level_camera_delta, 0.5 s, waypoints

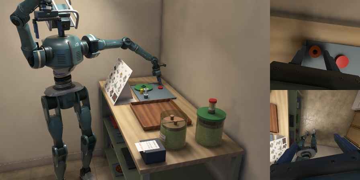R -447 248 1367, 0 100 0, -78 0 -63, 110. L 227 824 2226, 26 96 5, 17 1 -99, 54. Base. Camera 1721, 0 38 93, 100 0 0

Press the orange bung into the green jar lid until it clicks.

R500500500 L500500500499500500470 B500500500
